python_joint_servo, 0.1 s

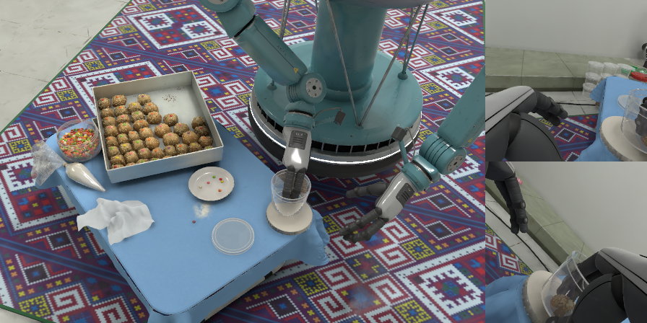R joints 37 7 -95 56 -50 -63 121, 400 -38 39, 27 -1 -96, 96 5 27, 28, tips 15 25 125, 21 67 125, 4 68 125. L joints 31 18 -63 41 22 29 65, 420 87 38, 3 -76 -65, -100 -4 0, 92, tips 15 7 124, 21 -100 125, 4 -100 125. Torso joints 24. Camera 1102 39 851, -67 -18 -72, -28 96 2
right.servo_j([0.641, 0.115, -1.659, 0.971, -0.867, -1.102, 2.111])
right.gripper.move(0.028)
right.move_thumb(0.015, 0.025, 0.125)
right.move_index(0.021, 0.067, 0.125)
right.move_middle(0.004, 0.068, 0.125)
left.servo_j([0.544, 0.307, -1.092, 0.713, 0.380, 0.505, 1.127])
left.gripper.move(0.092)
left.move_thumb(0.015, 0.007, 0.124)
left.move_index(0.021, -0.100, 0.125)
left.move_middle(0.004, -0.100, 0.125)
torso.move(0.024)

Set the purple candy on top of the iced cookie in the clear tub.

right.servo_j([0.648, 0.129, -1.693, 0.964, -0.913, -1.058, 2.129])
right.gripper.move(0.013)
right.move_thumb(0.015, 0.032, 0.123)
right.move_index(0.021, 0.064, 0.124)
right.move_middle(0.005, 0.065, 0.124)
